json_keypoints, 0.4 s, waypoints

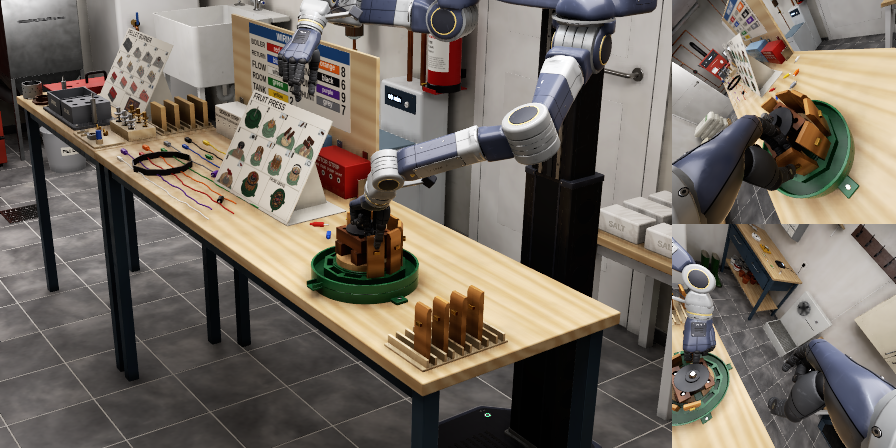R 500 -211 433, 0 0 -100, 86 50 0, 28, tips 15 17 125, 15 77 125, 6 44 74, -10 40 66, -21 39 60. L 451 -4 136, 0 -5 -100, 32 95 -5, 16, tips 14 -31 125, 23 -62 125, 6 -62 125, -10 -41 61, -22 -40 55. Base. Camera 1618 1646 979, -50 -78 -37, -84 54 -1
{"right": {"points": [500.2, -211.1, 552.7, 479.2, -223.6, 432.8, 520.9, -199.3, 432.7], "thumb": [15.1, 17.0, 124.5], "index": [14.8, 76.8, 125.0], "middle": [6.0, 43.7, 74.4], "ring": [-9.8, 40.4, 65.9], "little": [-21.5, 39.2, 59.8]}, "left": {"points": [451.4, 1.6, 256.1, 457.1, 12.9, 135.4, 445.5, -21.4, 137.1], "thumb": [14.4, -30.9, 124.5], "index": [23.4, -62.3, 125.2], "middle": [6.0, -62.0, 125.0], "ring": [-9.9, -41.3, 61.2], "little": [-21.7, -39.9, 55.2]}, "base": [0.0, 0.0, 0.000]}

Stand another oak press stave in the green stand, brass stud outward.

{"right": {"points": [500.4, -211.7, 552.6, 479.5, -224.1, 432.7, 521.0, -199.9, 432.5], "thumb": [14.9, 16.8, 124.5], "index": [14.5, 76.4, 125.0], "middle": [5.9, 43.3, 74.7], "little": [-21.3, 39.2, 59.9]}, "left": {"points": [450.3, 8.6, 309.1, 455.1, 20.8, 188.3, 445.7, -15.3, 190.1], "thumb": [13.8, -30.5, 124.5], "middle": [6.0, -63.9, 125.6], "ring": [-9.9, -40.8, 63.8], "little": [-21.7, -39.9, 56.8]}}
